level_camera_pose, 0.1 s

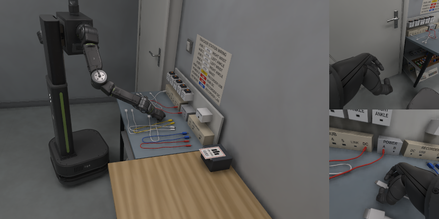R 42 844 1366, 2 86 51, 100 0 -3, 12, tips 14 22 90, 14 57 91, 5 36 62, -8 34 55, -18 33 50. L -551 662 2070, 16 85 -50, -95 0 -31, 15, tips 14 -20 90, 14 -58 91, 6 -37 62, -8 -34 56, -18 -33 50. Base. Camera 843, 5 49 87, 100 -10 0
R510711592502586551600500497012t500500500i500500500m500500500r500500500l500500500 L362666768516585450405500469015t500500500i500500500m500500500r500500500l500500500 B500500500

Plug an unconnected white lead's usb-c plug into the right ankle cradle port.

R510711591503586551600500494013t500499500m500500499l500500499 Li500499501m500500499
